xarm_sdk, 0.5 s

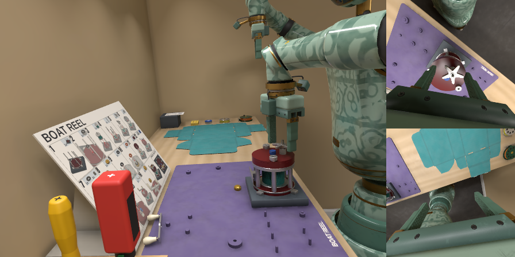R 391 -238 371, 0 0 -100, 0 -100 0, 110. L 366 262 149, 0 -1 -100, -49 87 -1, 68. Base. Camera 446 907 358, 21 -95 -24, -98 -19 -10
right.set_servo_cartesian([391.3, -237.5, 370.8, -180.0, 0.1, 0.0])
right.set_gripper_position(850)
left.set_servo_cartesian([365.9, 261.6, 148.8, -179.6, -0.2, -150.9])
left.set_gripper_position(525)
base.move(0.0, 0.0, 0.0)

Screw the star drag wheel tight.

right.set_servo_cartesian([391.3, -237.6, 370.8, -180.0, 0.1, 0.0])
left.set_servo_cartesian([367.7, 265.7, 149.4, -179.6, -0.1, -86.5])
base.move(0.0, -0.1, 0.0)
